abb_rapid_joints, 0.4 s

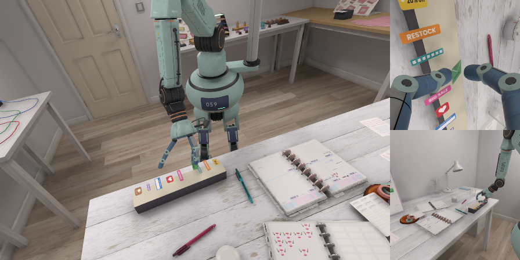R joints 21 36 126 -54 -34 50, 484 -89 848, 60 22 -77, 79 -31 53, 80, tips 0 -12 147, 18 11 147, -97 55 128. Torso joints 280. Base. Camera 942 23 1353, -78 -14 -62, -6 99 -14
MoveAbsJ [21.4,35.9,126.2,-53.9,-34.4,50.3], vmax, fine, tool0;
g_MoveTo 80.3;
Set_thumb [0.0,-12.1,146.5];
Set_index [18.1,10.6,146.8];
Set_middle [-96.5,55.5,127.7];
Set_torso [280.0];
Set_base [0.0,0.0,0.0];

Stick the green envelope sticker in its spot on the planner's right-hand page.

MoveAbsJ [2.0,29.0,123.1,-36.6,-8.6,61.3], vmax, fine, tool0;
g_MoveTo 79.9;
Set_index [17.9,10.4,146.7];
Set_middle [-97.7,56.9,126.2];
Set_base [0.0,-0.2,0.0];
